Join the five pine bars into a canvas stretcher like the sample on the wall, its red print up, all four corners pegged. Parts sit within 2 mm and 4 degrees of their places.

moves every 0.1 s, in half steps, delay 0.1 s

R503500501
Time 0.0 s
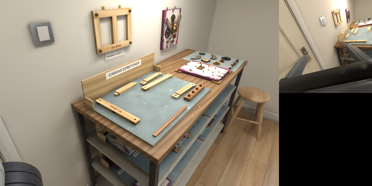C530 R383552299508510599600502492110e428484271

B499498501
B495491502
B490483505
B485474507
B481466509
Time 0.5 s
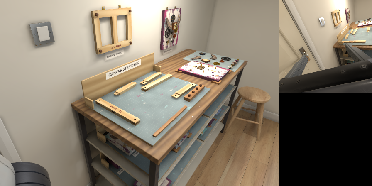C530 R390553298507510599600502493110e436484271

R503498501 B477459511
B473453514
B471449515
B469445515
B467442516
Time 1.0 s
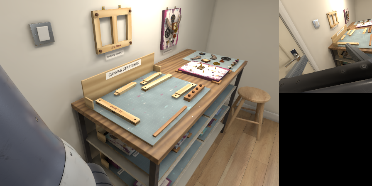C530 R419552294502510599600502498110e465484270

B466440517
B466439517
B468442516
B468444516
B471449514
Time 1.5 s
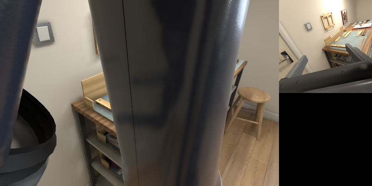C530 R455552292495510599600502504110e502484271

B474454513
B478460511
B481467510
B485474508
B489482505
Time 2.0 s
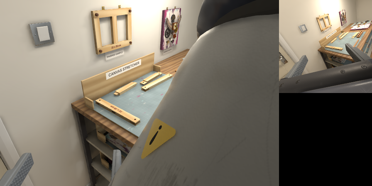C530 R477552292491510599600502508110e525484273

B495490502
B499495501
B501492502
B502483504
B504473506
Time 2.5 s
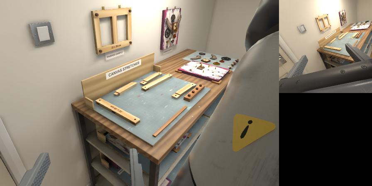C530 R483552295490510599600502510110e531484275

B506465508
B507458510
B507451511
B508444513
B509439514
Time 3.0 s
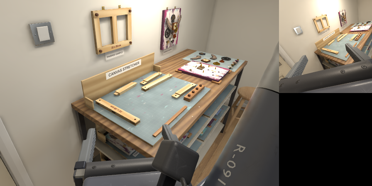C530 R498552309487510599599502513110e547484292

B510436515
B511433515
B511432516
B511430516
B510431516
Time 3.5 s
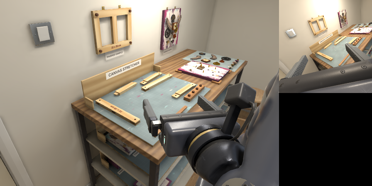C530 R520552333481510598598502519110e570484319

B510432516
B510435516
B510439514
B509445512
B507451511
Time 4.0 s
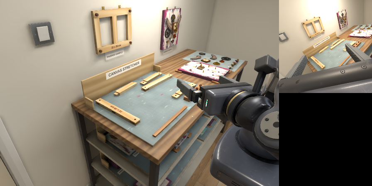C530 R540552357476510596597502524110e591484346

B506457511
B505465509
B504473506
B503481504
B502490502
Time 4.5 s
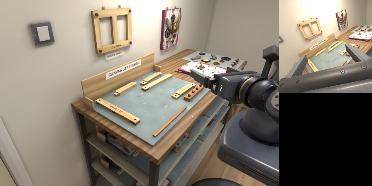C530 R550552370473510596596502527110e601484360

hold
hold
hold
hold
hold
R502502502
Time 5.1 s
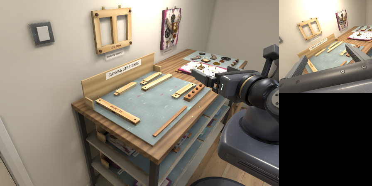C530 R550552370473510596596502527110e601484360

R502514502e500514500
R500528502e500530500
R500540502e500542500
R500550502e496546496
R502552502e496546494
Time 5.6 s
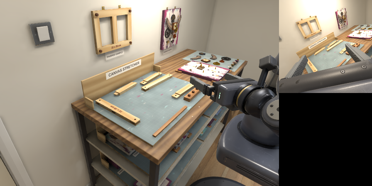C530 R550561370473510596596502527110e601492360

R502548502e498544498
R502542502e500542500
R500538502e500540502
R500540502e500542500
R502540502e502542502
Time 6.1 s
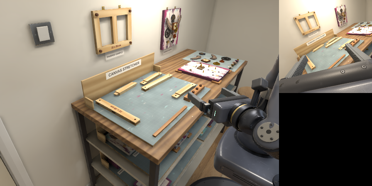C530 R550573370473510596596502527110e601503359

R502540502e500542500
R502540502e502542502
R500528502e508538510
hold
hold
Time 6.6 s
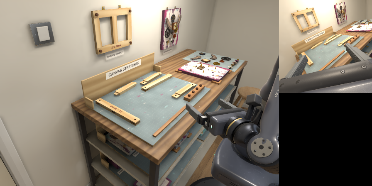C530 R550582370473510596596502527110e602513361

R502500502
hold
hold
E501500
E514502
E541506
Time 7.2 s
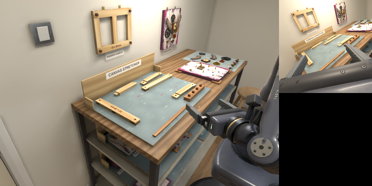C530 R550582370473510596596502527110e601513360

E575510
E604514
E619516
E614516
R501500503 E592513
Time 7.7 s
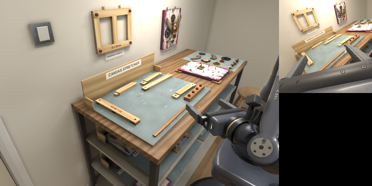C530 R550582370473510596596502527110e601513360

E558508
hold
hold
hold
hold
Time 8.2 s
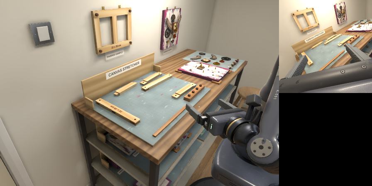C530 R550582370473510596596502527110e601513360

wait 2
R489516506489506506460
R478532509478514512460
R466546512468522517460
R458554513461526521460
R447560516454534528465
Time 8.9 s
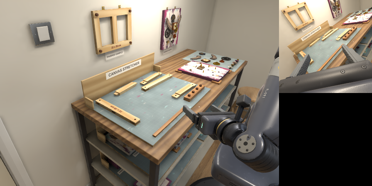C530 R545589372483525595598515514083e596514360

R440564518450540536500
R436562519452542540500
R430558519455544543500
R426550521456546544500
R424544525459548544500
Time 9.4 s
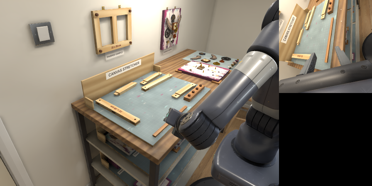C530 R527606377502561579582544464052e584517363

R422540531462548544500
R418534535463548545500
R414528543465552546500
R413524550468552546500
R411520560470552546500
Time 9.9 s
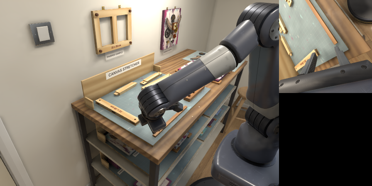C530 R504616387502586552532549419052e573521372

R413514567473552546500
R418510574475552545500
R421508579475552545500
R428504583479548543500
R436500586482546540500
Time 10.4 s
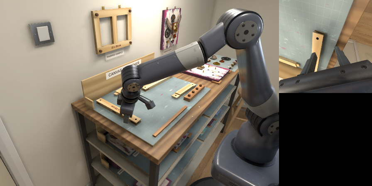C530 R481620407485593533470527408052e565525384

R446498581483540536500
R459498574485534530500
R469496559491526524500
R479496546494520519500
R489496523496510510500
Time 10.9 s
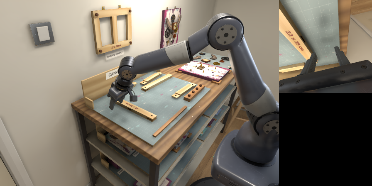C530 R469620426469591528438503422052e562529392

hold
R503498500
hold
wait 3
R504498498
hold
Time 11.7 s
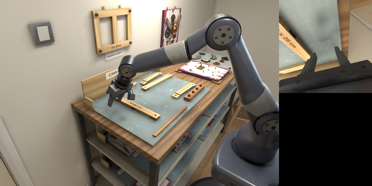C530 R468620428467590528435500424052e562529393

hold
hold
R524496506
R547494514
R566490520
R576490522499500499500
